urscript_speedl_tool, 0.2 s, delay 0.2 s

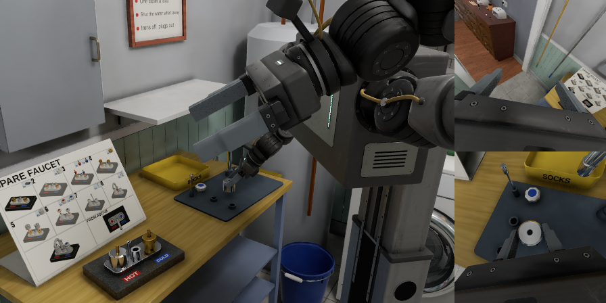R 27 688 1412, -65 75 8, 12 0 99, 48. L -23 150 445, -87 48 -9, -12 -4 99, 110. Base. Camera 758, 1 37 93, 100 -2 0

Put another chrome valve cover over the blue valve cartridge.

speedl(in_tool([0.126, -0.206, 0.037, 0.31, 0.01, -0.31]), a=5) # right
rq_move(166) # right
speedl(in_tool([0.000, 0.000, 0.000, 0.00, 0.00, 0.00]), a=5) # left
rq_move(0) # left
set_base([0.000, 0.000, 0.00])
